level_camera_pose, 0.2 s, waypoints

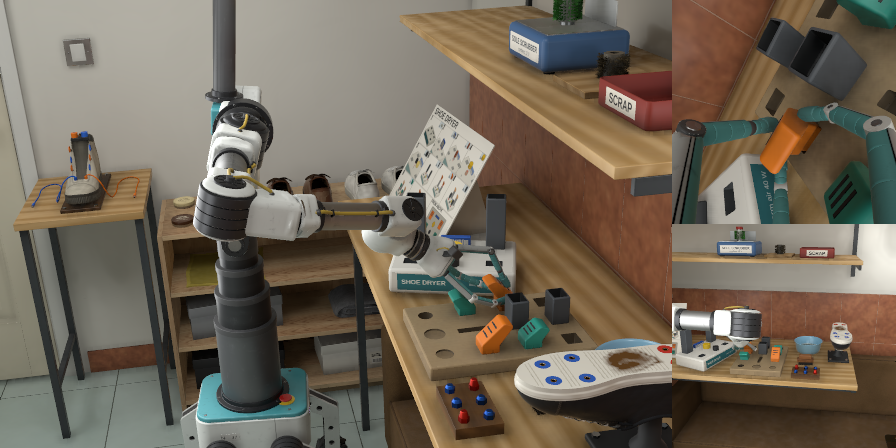R 302 819 1590, 82 56 10, -55 83 -7, 31, tips 0 -13 196, 24 9 199, -25 10 199. Base. Camera 888, -2 38 92, 100 5 0
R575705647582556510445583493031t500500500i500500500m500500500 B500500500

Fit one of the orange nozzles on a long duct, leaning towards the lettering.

R576690654576562521442579479016t500508497i474490492m526490492
